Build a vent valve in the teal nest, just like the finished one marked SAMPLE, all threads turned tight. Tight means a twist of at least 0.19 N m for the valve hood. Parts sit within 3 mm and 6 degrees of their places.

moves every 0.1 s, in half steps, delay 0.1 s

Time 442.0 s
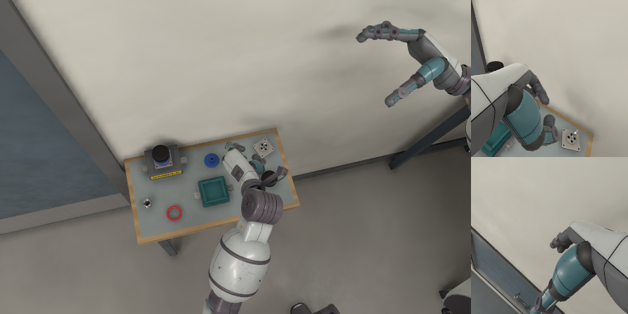C570 R585670358406504468468477592119t521486652i530630654m506630655e711758308 L532790353534576555585500447013t524465633i526418635m508446593e501798209

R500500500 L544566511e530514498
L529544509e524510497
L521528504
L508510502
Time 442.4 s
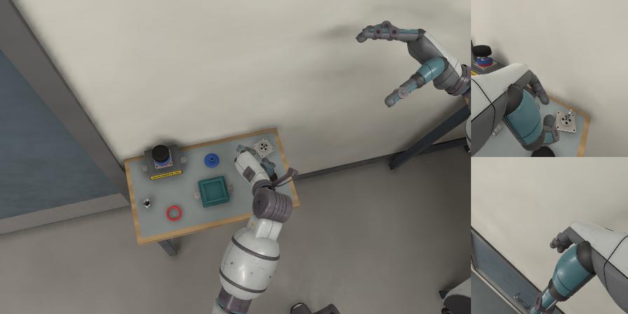C570 R585670358406504467467477592119t521486652i530630654m506630655e711758308 L538800355534577553584500446013t524465633i526418635m508446593e506800209

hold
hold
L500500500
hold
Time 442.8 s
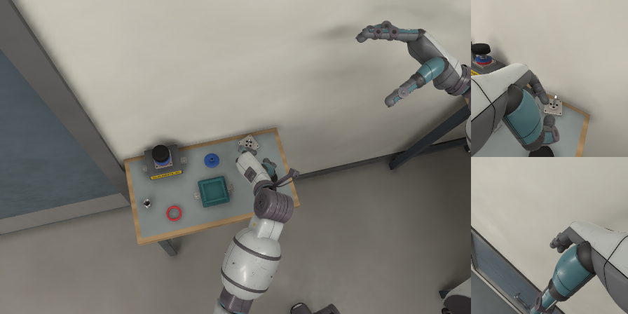C570 R585670358406504467467477592119t521486652i530630654m506630655e711758308 L539801355534577553584500446013t524465633i526418635m508446593e507800209

L497500501500496500500
L492500503500490500500
L487502502500482500500
L486502502500474500500
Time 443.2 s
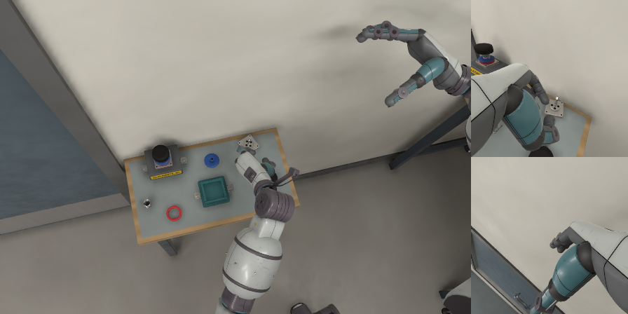C570 R585670358406504467468477592119t521486652i530630654m506630655e711758308 L538801355532577555587500450013t524465633i526418635m508446593e508801209

L485502503500470500500e530506520
L485500503500468500500e506496528
L487500504499474502500e492490528
L487502502499482502500e489490521
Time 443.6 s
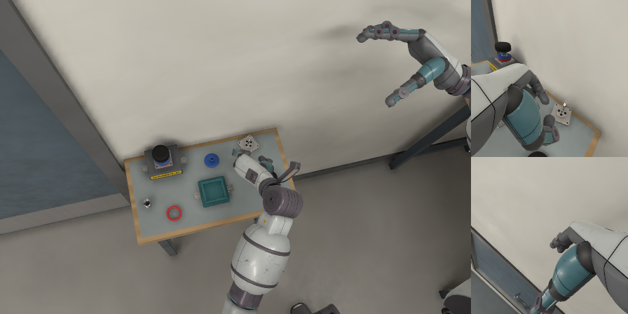C570 R585670358406504468468477592119t521486652i530630654m506630655e711758308 L534801356520577561595500469013t524465633i526418635m508446593e513802212

L492500503500490500500e491492513
hold
hold
hold
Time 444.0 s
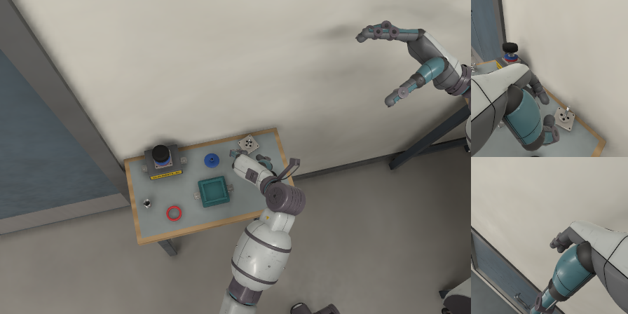C570 R585670358406504467467477592119t521486652i530630654m506630655e711758308 L532802356516577562597500476013t524465633i526418635m508446593e512801215

L499502502
L496504512
L493510526
L489522546
L489534560499500502500e507490539
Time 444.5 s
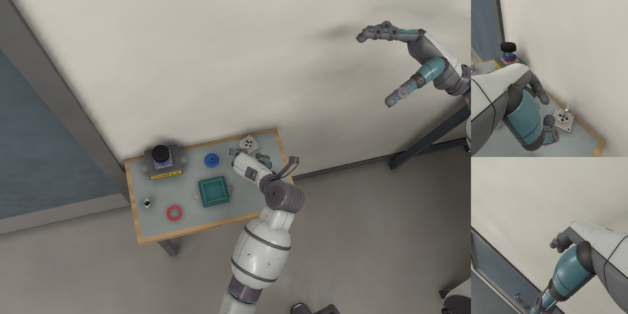C570 R585670358406504468468477592119t521486652i530630654m506630655e711758308 L532803359516577562597500475013t524465633i526418635m508446593e512800217

L496538556e507490538
L500536543e510492528
L503532533e510496519
L503526524t500498500i500502500
